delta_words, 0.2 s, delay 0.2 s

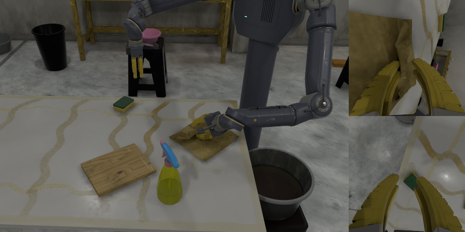R -175 743 1421, 0 100 0, 18 0 -98, 41. L 107 875 1146, -54 63 56, -43 -78 46, 30. Camera 902, 0 57 82, 100 0 0

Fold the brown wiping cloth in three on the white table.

R right 0 close 1 L right 19 up 8 near 18 tipnear 12 tipright 12 open 1
